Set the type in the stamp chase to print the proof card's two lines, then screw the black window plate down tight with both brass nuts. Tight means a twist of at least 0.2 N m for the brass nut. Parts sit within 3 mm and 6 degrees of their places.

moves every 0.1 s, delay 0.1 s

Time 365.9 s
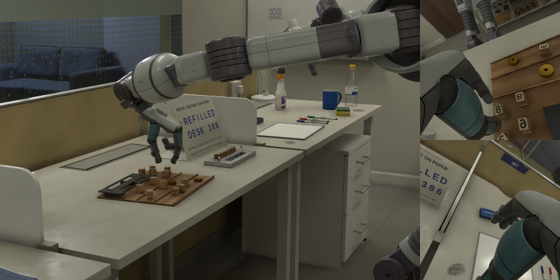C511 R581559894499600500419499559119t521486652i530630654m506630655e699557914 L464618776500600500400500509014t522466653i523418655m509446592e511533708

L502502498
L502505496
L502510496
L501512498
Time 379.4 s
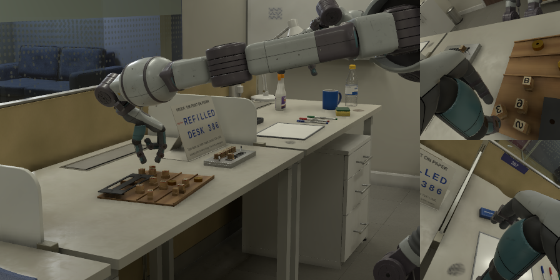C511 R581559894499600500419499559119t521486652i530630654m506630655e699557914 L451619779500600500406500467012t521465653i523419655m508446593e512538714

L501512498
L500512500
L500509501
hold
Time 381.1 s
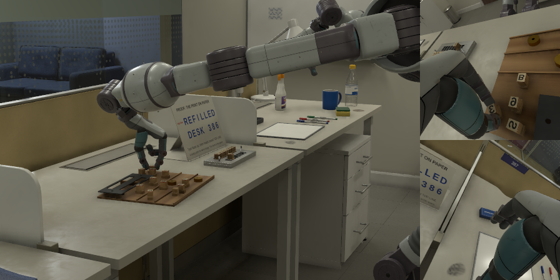C511 R581559894499600500419499559119t521486652i530630654m506630655e699557914 L452624778499600500405499467003t521460653i524427655m508446591e512540714

Lt501487497i502512496m500500496
Lm500500496
Lm500500496
Lt502487496m500500496
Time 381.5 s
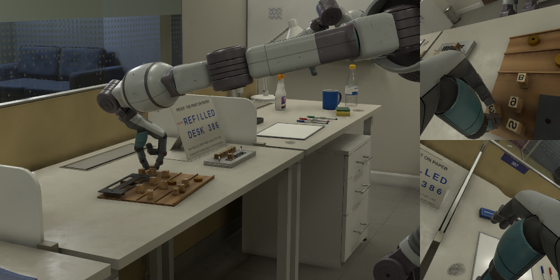C511 R581559894499600500419499559119t521486652i530630654m506630655e699557914 L452624778499600500405499467003t521460653i524427654m508447586e512540714

hold
L500496500m500500496
L500491500
L501483501500499500500m500499497
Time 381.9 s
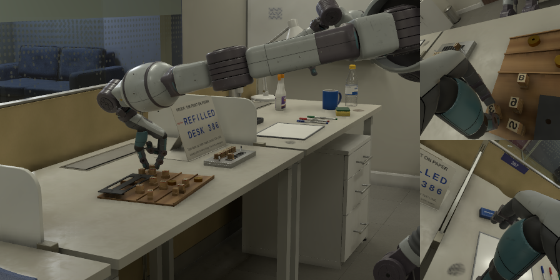C511 R581559894499600500419499559119t521486652i530630654m506630655e699557914 L452622778499600500406499467003t521460652i524427654m509446581e512540713

L504476503500498500500
L511474508500492500500e498486478
L520479513499483499500m500499498e501488467
L528487517498473499500e504493457
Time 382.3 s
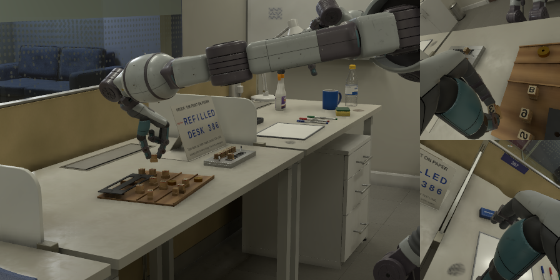C511 R581559894499600500419499559119t521486652i530630654m506630655e699557914 L456613781499600498410499456003t521460652i524427654m509445579e512535705

L532491520498466500500e506496452
L534494521499463500500e508495451
L535495522499462500500e509493455
L534497522499462501500e509490460
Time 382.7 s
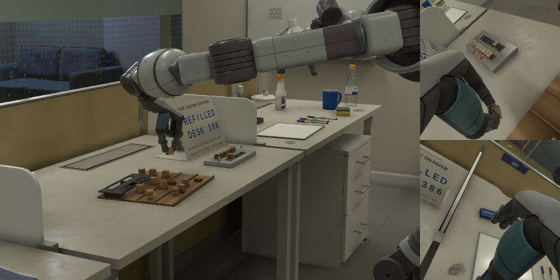C511 R581559894499600500419499559119t521486652i530630654m506630655e699557914 L469611789500600493441495419004t521460652i524427654m509445578e514532687

L533497522499462502500e508487466
L532498520499464502500e506482474
L530499518499468502500t503487496e504483483
L527498517500470502500e502484490
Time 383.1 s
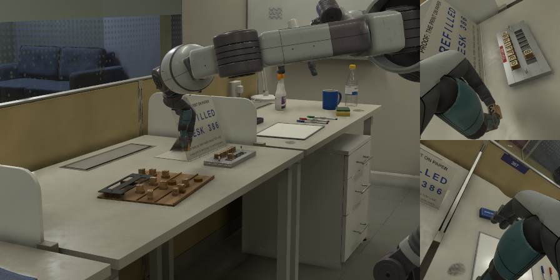C511 R581559894499600500419499559119t521486652i530630654m506630655e699557914 L482610797502599489487489401004t521460652i524427654m509445578e516525677

L526499516499472502500
L525499516499473503500
L525499517498473503500e499505504
L527499517498471503500e500520505
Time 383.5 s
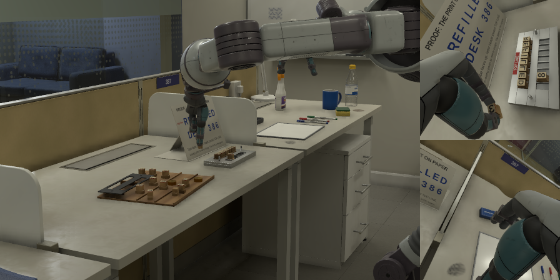C511 R581559894499600500419499559119t521486652i530630654m506630655e699557914 L492609803503599487526487404003t522460652i524427655m509445578e516523677

L528499518498470504500e499529512
L530499519497467505500e497532523
L532500521496465505500e494529536
L533501522496464506500e492523547
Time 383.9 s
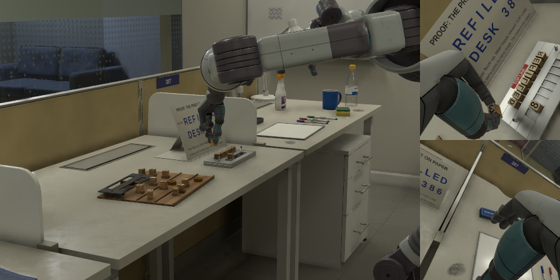C511 R581559894499600500419499559119t521486652i530630654m506630655e699557914 L504609810505599484566485426003t522459652i524427655m509445578e515534685

L532503522496466506500e492518554
L530508519496472505500e494516553
L526513517496480504500
L519517511497488503500
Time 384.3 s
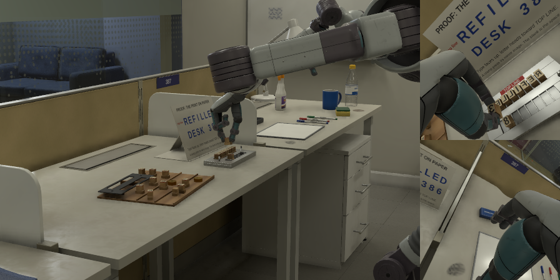C511 R581559894499600500419499559119t521486652i530630654m506630655e699557914 L516611818505598482590488458003t522459652i524427655m509445578e513541703

L510517506
L502512501
L500505500
L500501500499500500500
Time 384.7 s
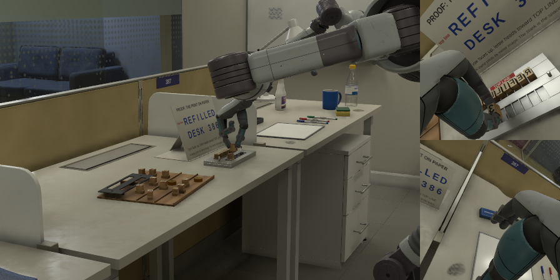C511 R580559894499600500419499559119t521486652i530630654m506630655e699557914 L518616819504598481592489463003t522459652i524427655m509445578e513544708

hold
hold
hold
L499502498500499502500
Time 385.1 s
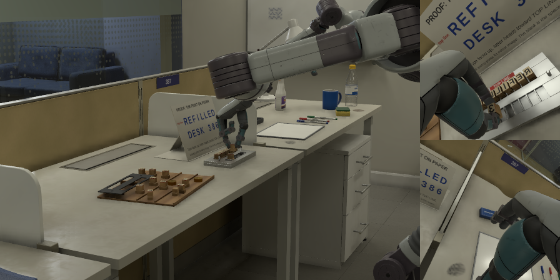C511 R581559894499600500419499559119t521486652i530630654m506630655e699557914 L519616820504598480592488463003t522459652i524427655m509445578e513544708

L498503498500499503500
L499505498
L500506499500500501500
L500507499
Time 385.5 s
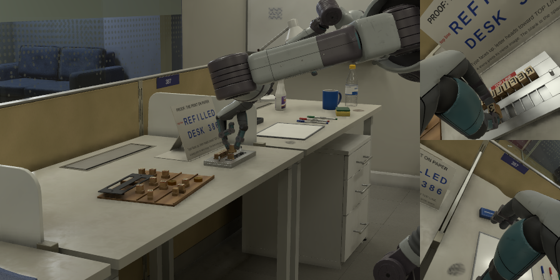C511 R581559894499600500419499559119t521486652i530630654m506630655e699557914 L518618819502598480593491464003t522459652i524427655m509445578e514545708

L500506499
L500506499
L501506499
L500506499
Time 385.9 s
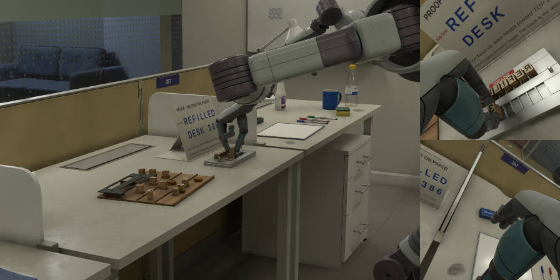C511 R581559894499600500419499559119t521486652i530630654m506630655e699557914 L518620819502598480593491464003t522459652i524427655m509445578e514547708

L500505500e500499501
L499504501
L499501503501500500500
L500501501505500501500
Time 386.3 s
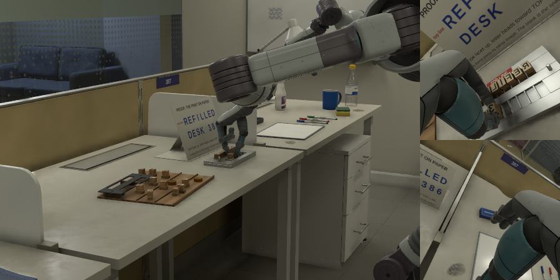C511 R581559894499600500419499559119t521486652i530630654m506630655e699557914 L518622819502598481593491464003t522459652i524427655m509445578e514547708

L500501498510500502500
L500503495512500501500
L500503495511500500500
L499503496508500499500
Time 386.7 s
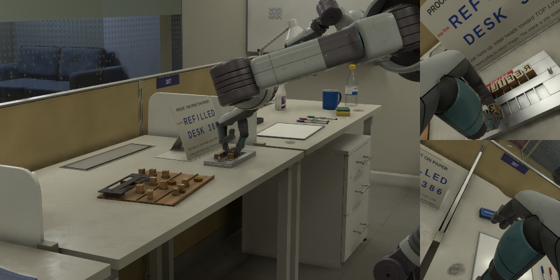C511 R581559894499600500419499559119t521486652i530630654m506630655e700557914 L518622818500600494593497463004t522460652i524427655m509445578e515549700

L500502498
hold
hold
hold
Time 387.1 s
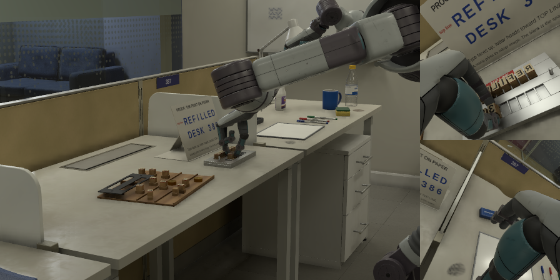C511 R581559894499600500419499559119t521486652i530630654m506630655e699557914 L518623818501600498593498463004t522460652i524427655m509445578e516549697

Lt502490498i501510497
Lt501496499i501504499
Lt500501500i500499500
hold
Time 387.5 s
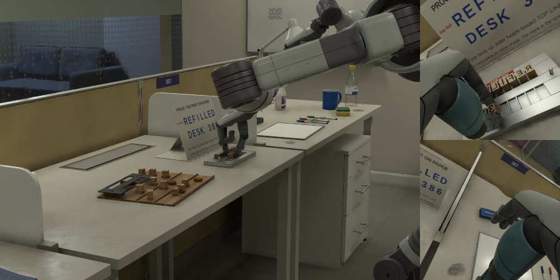C511 R581559894499600500419499559119t521486652i530630654m506630655e699557914 L518623818501600498593498463005t522461653i524426655m509445578e516549697

Lt500501500
Li500499500
Lt500502500i499498500
Lt500504500i499496500
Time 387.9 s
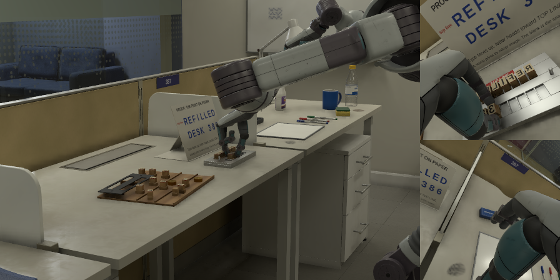C511 R581559894499600500419499559119t521486652i530630654m506630655e699557914 L518623818501600498593498463007t521462653i524424655m509445578e516549697

hold
Lt500502500i500496500m500501503
Lt500499500i500495500
hold
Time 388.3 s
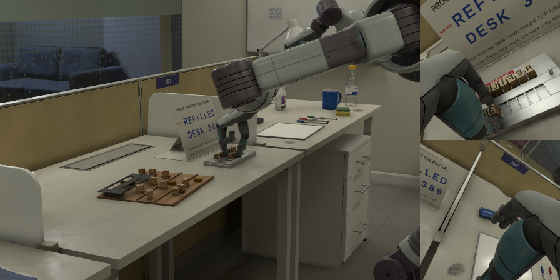C511 R581559894499600500419499559119t521486652i530630654m506630655e699557914 L518623818501600498593498463011t521465653i524422654m509445580e516549697

L500501500i499495500m500500502
L500501500
Li499495501
hold
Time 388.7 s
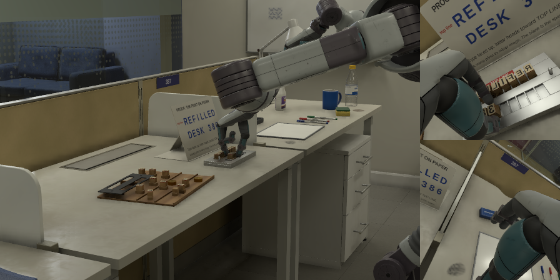C511 R581559894499600500419499559119t521486652i530630654m506630655e699557914 L518623818501600498593498463011t521464653i523420654m509446582e516549697

hold
L499501500500499499500
Li500496501
L499499500
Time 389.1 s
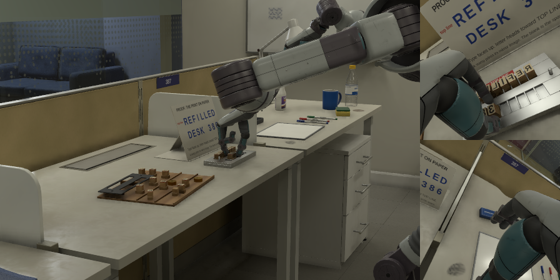C511 R581559894499600500419499559119t521486652i530630654m506630655e699557914 L519622818502600498593498463011t521464653i523419654m509446582e516549697

L499494500500500500500
L498486498e498491497
L498478495i500501500m500500501e497486494
L495476487t500501500i500503499m500500505
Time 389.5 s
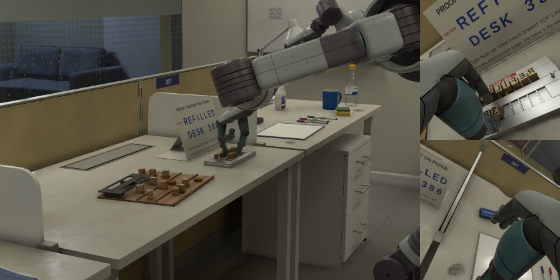C511 R580559894499600500419499559119t521486652i530630654m506630655e699557914 L518618817501600498593498463013t521464653i523416655m509446582e515546696

L489481473500499500500m500500507
L482489457500498500500t500501501i500501500m500500503
L478496445500496500500m500500503e512484444
L475499439500496500500m500500503e516480439
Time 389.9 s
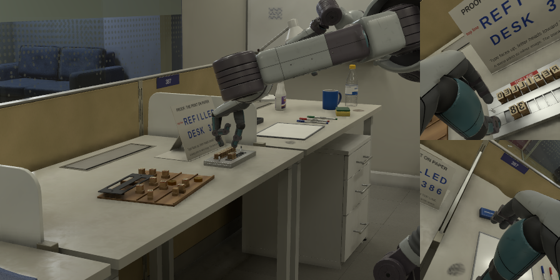C511 R581559894499600500419499559119t521486652i530630654m506630655e700557914 L512612802501600498594498466013t521465653i523418655m509446588e518541680

L474500437500495500500m500501504
L475501436500495500500m500500503
L474502437500495500500t500501500m500500502
L474502437500496500500e529479446
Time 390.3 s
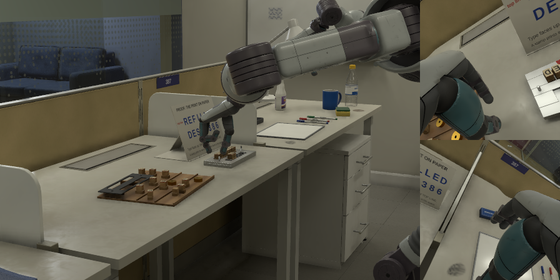C511 R581559894499600500419499559119t521486652i530630654m506630655e700557914 L501612776501600499596499472013t521465654i523418655m509446592e528534655

L474502437500496500500e531478449
L474501437501495500500e533479453
L474501437501495500500e534479456
L474501436500495500500
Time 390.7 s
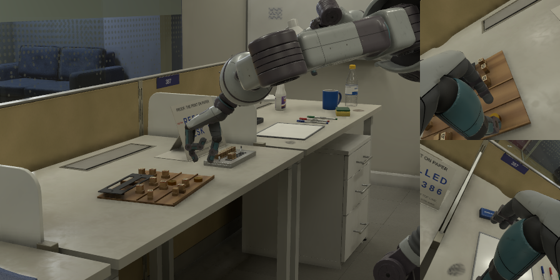C511 R581559894499600500419499559119t521486652i530630654m506630655e700557914 L491613751501600500598499478014t521466654i523418655m509446592e541525636

L474501436500495501500
L475503438500496501500
L476505442500496500500
L479507449500497500500
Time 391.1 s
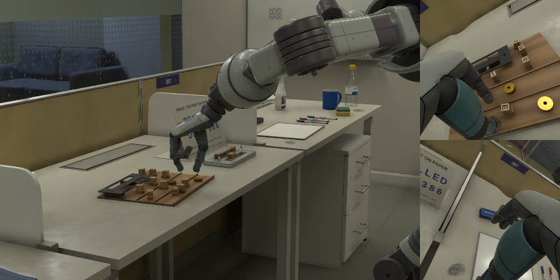C511 R581559894499600500419499559119t521486652i530630654m506630655e699557914 L481614726501600500599499484014t521466654i523418655m509446592e554518624

L483510460
L488512472500499501500
L493512485
L498510495500499500500
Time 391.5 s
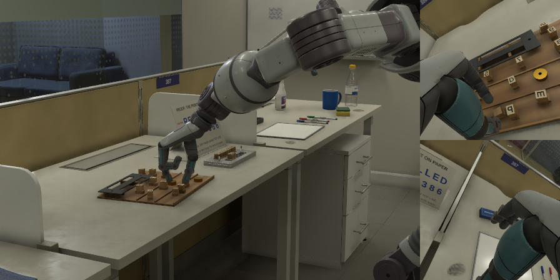C511 R581559894499600500419499559119t521486652i530630654m506630655e699557914 L475619713500600500599500486014t521466654i523418655m509446592e558515620

hold
hold
L500500500
hold
Lt501498500i500502500
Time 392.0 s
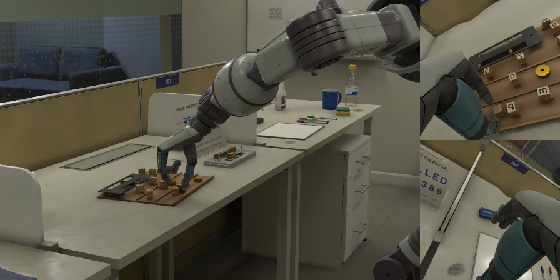C511 R581559894499600500419499559119t521486652i530630654m506630655e699557914 L475620713500600500599500487014t521466654i523418655m509446592e558515621

L498502502
L497504504t500498500
L497509504
L499512502
L500512500
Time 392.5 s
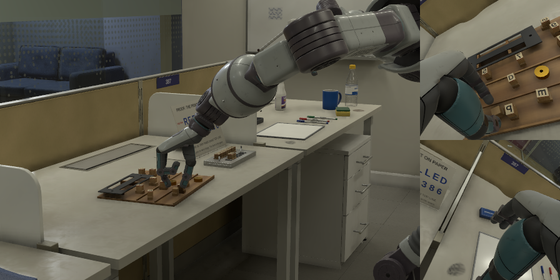C511 R581559894499600500419499559119t521486652i530630654m506630655e699557914 L474622714501600500599500487011t521464653i523420655m509446592e556517622

L500509500
L500505500
hold
hold
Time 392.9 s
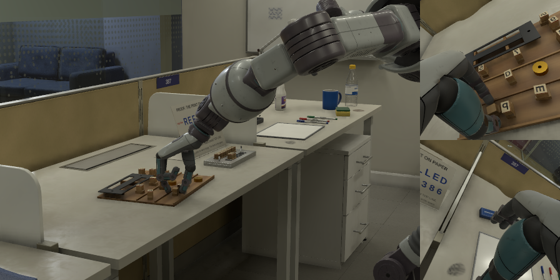C511 R581559894499600500419499559119t521486652i530630654m506630655e699557914 L474625714500600500599500487010t521464653i523420655m509446592e555517623

Lt500498500i500501500
Lt500495500i500505500
Lt500495500
Lt500495500i501506500
Lt500495500i501507500
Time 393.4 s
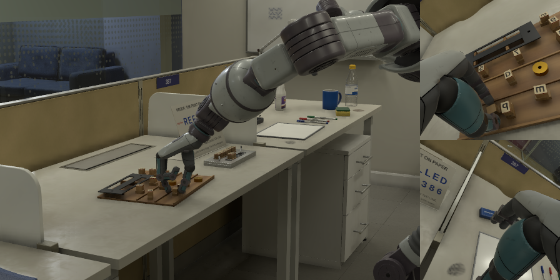C511 R581559894499600500419499559119t521486652i530630654m506630655e699557914 L474625714500600500599500487005t521459654i523422655m509446592e555517623

Lt500495500i501507500
Lt500497499i500503499
Lt501492497i501508497m500500498
Lt501487495i502512495m500501496
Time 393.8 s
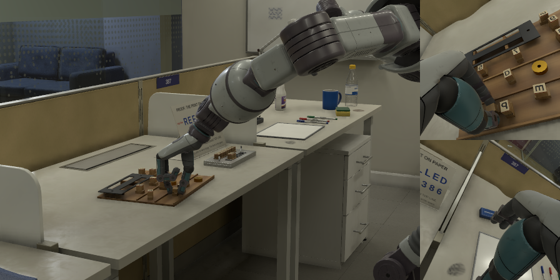C511 R581559894499600500419499559119t521486652i530630654m506630655e699557914 L475626714500600500599500487001t521458654i524426656m509446592e555518623

Lt502486495i503514495
Lt502486495m500500496
Lt502486496i502514495m500500496
Lm500500496
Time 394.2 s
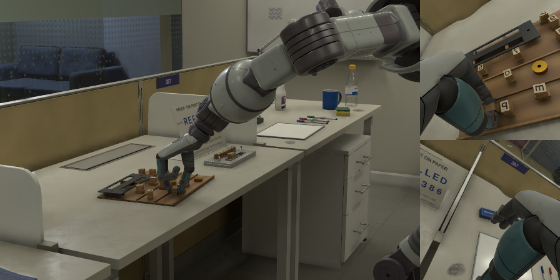C511 R581559894499600500419499559119t521486652i530630654m506630655e699557914 L475626714500600500599500487000t521456653i525427655m509447588e555518623

Lm500500496
hold
Lm500500496
L500499500
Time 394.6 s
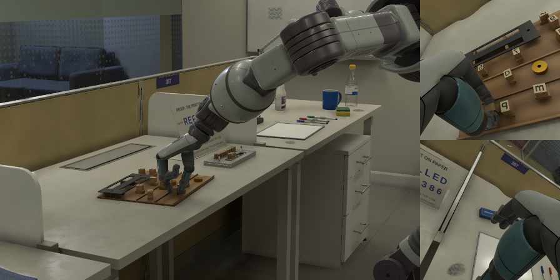C511 R581559894499600500419499559119t521486652i530630654m506630655e699557914 L475625714500600500599500487000t521456653i524427655m509446583e555518623

L500494500
L500488500t503486496i502513496m500499498
L501481504
L503477511500499500500
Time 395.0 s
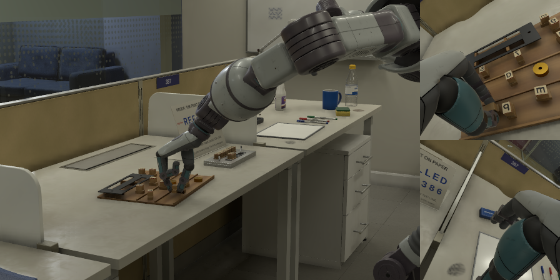C511 R581559894499600500419499559119t521486652i530630654m506630655e699557914 L474622714500600500599500487000t521456653i524427655m509446580e556516622

L506479528500497500500m500498499
L509486544500494500500
L512494561500492500500
L513500568499490500500e457524542
